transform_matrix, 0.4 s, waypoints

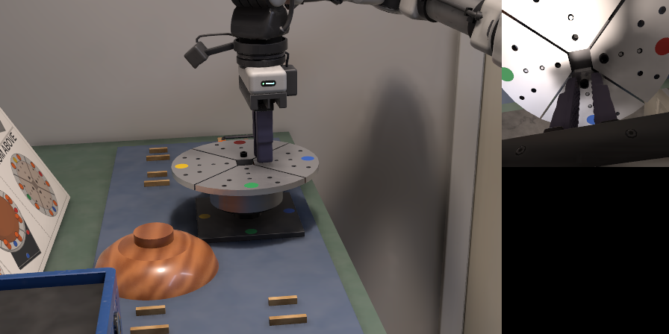R 635 -9 110, 0 0 -100, 20 -98 0, 15. Camera 589 959 446, 6 -94 -35, -100 -6 -3
matrix: 0.980 0.198 0.000 0.635 0.198 -0.980 0.003 -0.009 0.001 -0.003 -1.000 0.110; gripper: 0.015

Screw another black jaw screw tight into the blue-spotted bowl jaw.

matrix: 0.395 0.919 -0.003 0.635 0.919 -0.395 0.004 -0.009 0.003 -0.004 -1.000 0.110
